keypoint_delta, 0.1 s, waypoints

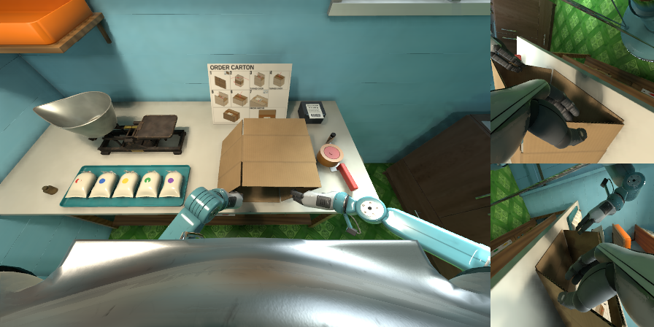R 211 594 226, -15 80 58, -98 -19 1, 24, tips 15 28 124, 21 66 125, 4 68 125. L -72 590 223, -32 75 58, -92 -40 1, 24, tips 15 -28 124, 21 -67 125, 4 -67 125. Base. Head 0 58. Camera 695, 0 85 52, 100 0 0

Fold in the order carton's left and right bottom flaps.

R499511521495499500504501500t500501500i500499500m500500501 L497513527508504500500500500t500497500i500501500m500501500 B500500500 E496497
